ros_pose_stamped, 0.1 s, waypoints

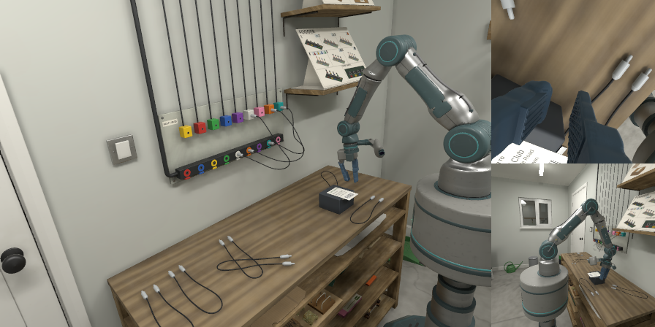R 461 -85 102, -18 5 -98, -96 -23 16, 21. Base. Camera -103 1182 716, 67 -66 -35, -72 -68 -9
pose: {position: {x: 0.4609, y: -0.0845, z: 0.1019}, orientation: {x: 0.779, y: -0.620, z: -0.086, w: 0.034}}
gripper: {position: 0.0212}
base: {forward: 0.0000, left: 0.0000, turn_left: 0.000}

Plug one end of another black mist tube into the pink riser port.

pose: {position: {x: 0.4755, y: -0.1131, z: 0.0859}, orientation: {x: 0.782, y: -0.599, z: -0.168, w: 0.041}}
gripper: {position: 0.0221}
base: {forward: 0.0002, left: -0.0007, turn_left: 0.000}
